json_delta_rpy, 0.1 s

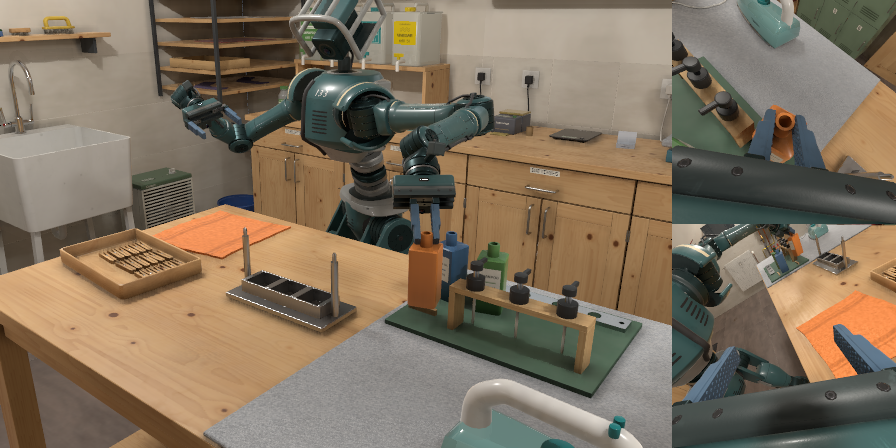R 393 -53 231, -36 88 -32, 93 31 -22, 110. L 201 833 177, 30 74 -61, 92 -39 -1, 21. Base. Camera 709 1738 565, -33 -88 -33, -94 35 -1

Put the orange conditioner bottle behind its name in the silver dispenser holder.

{"left": {"position": {"x": 0.2, "y": -2.5, "z": 0.5}, "rotation": {"roll": 0.0, "pitch": -0.2, "yaw": -0.2}, "grip": 0.11}}
